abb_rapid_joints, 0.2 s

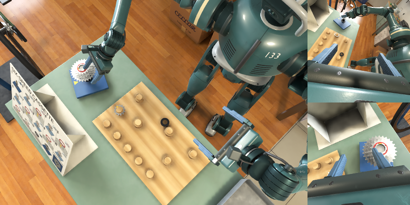R joints 52 90 -62 115 -132 57 63, 471 -487 172, 61 -27 -75, -40 -92 2, 71. L joints 84 28 -45 84 -56 91 -20, 443 33 449, -26 -81 -53, -95 11 30, 110. Torso joints 427. Base. Camera 665 -16 1084, -27 -18 -95, -61 80 2
T_ROB_R: MoveAbsJ [51.6,90.0,-62.1,115.0,-131.9,56.8,62.7], vmax, fine, tool0;
T_ROB_R: g_MoveTo 70.5;
T_ROB_L: MoveAbsJ [83.7,27.9,-45.0,83.8,-56.2,90.7,-20.0], vmax, fine, tool0;
T_ROB_L: g_MoveTo 110.0;
Set_torso [427.5];
Set_base [0.0,0.0,0.0];

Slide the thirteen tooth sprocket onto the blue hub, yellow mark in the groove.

T_ROB_R: MoveAbsJ [53.5,79.8,-62.2,117.9,-138.7,72.4,75.0], vmax, fine, tool0;
T_ROB_R: g_MoveTo 71.5;
